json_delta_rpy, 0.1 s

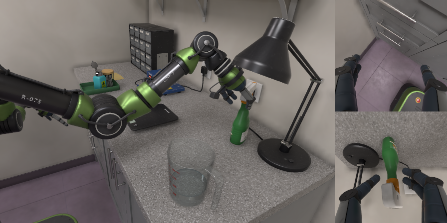R 832 -325 1084, 57 7 -82, -12 99 0, 48, tips 0 -33 146, 12 32 146, -12 32 146. L 255 532 702, 43 25 -87, 50 -86 0, 126, tips 0 75 145, 12 -74 147, -12 -74 147. Camera 296 -788 1397, 43 77 -47, 88 -47 2

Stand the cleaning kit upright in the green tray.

{"right": {"position": {"x": 7.3, "y": 0.6, "z": -4.4}, "grip": 0.32, "thumb": {"thumb_x": 0.0, "thumb_y": 2.6, "thumb_z": 0.1}, "index": {"index_x": 0.0, "index_y": -2.4, "index_z": 0.1}, "middle": {"middle_x": 0.0, "middle_y": -2.4, "middle_z": 0.1}}}
